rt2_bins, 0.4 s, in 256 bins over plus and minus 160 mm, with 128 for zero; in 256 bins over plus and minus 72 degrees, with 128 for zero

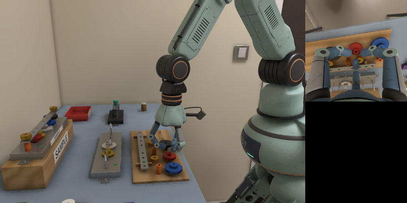R 405 163 897, 1 1 -100, 60 80 1, 23, tips 0 -20 132, 17 10 132, -17 9 132. Base. Camera 507 792 1236, -7 -96 -28, -100 7 1

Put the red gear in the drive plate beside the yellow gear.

0 128 127 112 128 128 128 219 128 130 129 127 127 128 128 128 128 128 128 128
